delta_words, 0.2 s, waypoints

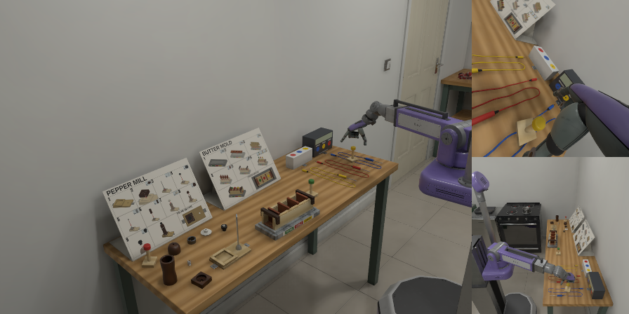R 624 888 2142, -1 100 0, -94 -1 33, 71, tips 23 -14 121, 23 115 114, 6 30 89, -8 31 78, -18 32 71. Base. Camera 1865, -2 40 91, 100 5 0

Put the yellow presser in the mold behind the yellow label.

R left 1 down 6 near 1 tipaway 0t500500500i500501499m500500501r500500500l500500500 B500500500
